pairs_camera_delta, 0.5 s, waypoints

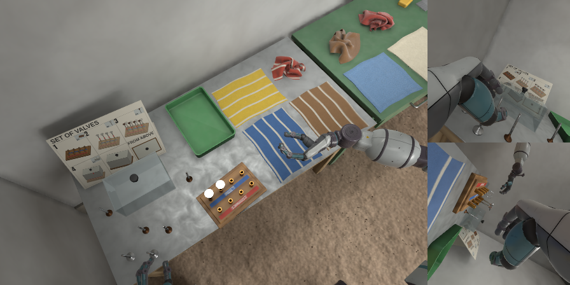R 303 -5 1187, -89 -38 24, -44 82 -35, 41, tips 21 27 153, 30 88 155, 6 89 154. L -207 450 1037, 0 -70 71, 93 26 26, 34, tips 22 -31 153, 30 -85 155, 6 -85 154. Base. Camera 1268, -6 -42 -91

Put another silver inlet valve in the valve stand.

R: position x=+0 y=+0 z=+0 grip=+1 thumb thumb_x=+0 thumb_y=+0 thumb_z=+0 | L: position x=-43 y=+48 z=+66 rotation rx=+13.2 ry=+16.9 rz=-16.0 grip=+1 thumb thumb_x=+0 thumb_y=+0 thumb_z=+0 middle middle_x=+0 middle_y=+0 middle_z=+0
